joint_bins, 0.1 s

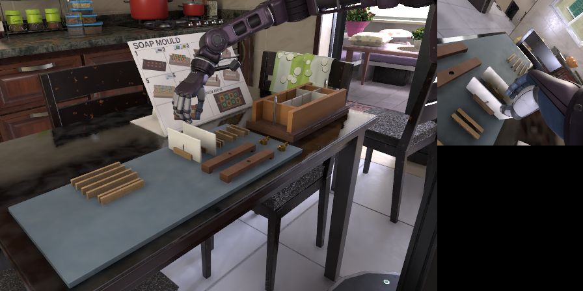R joints 71 66 -91 76 107 -37 -37, 536 -354 860, 1 -3 -100, 82 57 -1, 20, tips 12 23 104, 17 56 105, 3 56 105, -10 56 102, -23 58 92. Torso joints 672. Base. Camera 719 471 1166, -27 -87 -42, -96 30 -1

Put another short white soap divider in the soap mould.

127 128 128 128 128 129 128 64 128 128 128 128 128 128 128 128 128 128 128 128 128 128 128 128 128 128 128
